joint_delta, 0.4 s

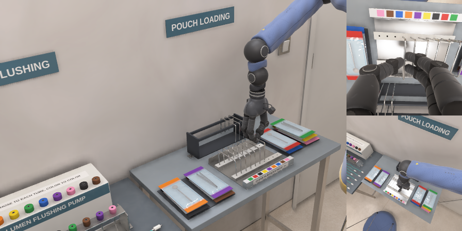R joints 99 47 -122 125 -66 -8 93, 577 -252 118, -1 1 -100, 31 95 1, 0, tips 0 -11 176, 15 10 178, -15 11 178. Torso joints 853. Base. Camera 21 936 859, 57 -69 -44, -79 -61 -6

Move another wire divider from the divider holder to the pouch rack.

R493500499496503494496500t500508496i500493497m500493497 B500500500
